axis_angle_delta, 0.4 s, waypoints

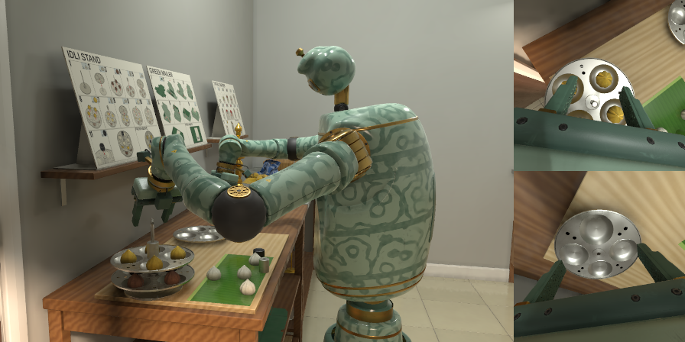R 509 -243 115, 16 18 -97, -76 65 0, 107. L 538 226 184, 42 -39 -82, -70 -71 -2, 64. Base. Camera 73 1203 448, 20 -97 -14, -98 -20 1

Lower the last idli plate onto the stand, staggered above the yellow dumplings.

right position: 4.2 4.2 -3.9; rotation: 0.06 -0.09 -0.99 9.2
left position: 3.5 -8.7 1.7; rotation: 0.50 0.17 -0.85 17.9; gripper: 8.0
base: 0.0 0.0 0.0
